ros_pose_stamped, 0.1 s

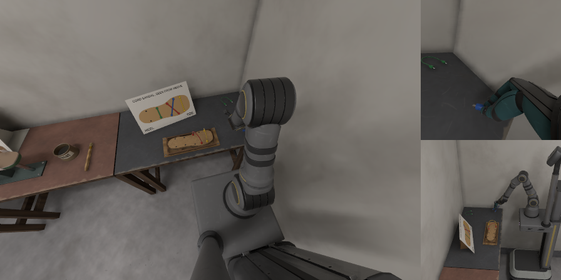R 433 -137 104, 32 9 -94, 27 -96 0, 0, tips 14 31 105, 14 45 106, 5 37 56. Base. Camera 5 142 741, 49 -12 -86, -24 -97 0
pose: {position: {x: 0.4326, y: -0.1373, z: 0.1039}, orientation: {x: -0.976, y: -0.136, z: -0.167, w: 0.021}}
gripper: {position: 0.0000}
thumb: {thumb_x: 0.0141, thumb_y: 0.0311, thumb_z: 0.1046}
index: {index_x: 0.0137, index_y: 0.0446, index_z: 0.1058}
middle: {middle_x: 0.0050, middle_y: 0.0371, middle_z: 0.0557}
base: {forward: 0.0000, left: 0.0000, turn_left: 0.000}

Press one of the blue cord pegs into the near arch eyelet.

pose: {position: {x: 0.4217, y: -0.1116, z: 0.1256}, orientation: {x: -0.973, y: -0.211, z: -0.092, w: 0.019}}
thumb: {thumb_x: 0.0131, thumb_y: 0.0385, thumb_z: 0.1018}
index: {index_x: 0.0149, index_y: 0.0365, index_z: 0.1030}
middle: {middle_x: 0.0049, middle_y: 0.0371, middle_z: 0.0560}
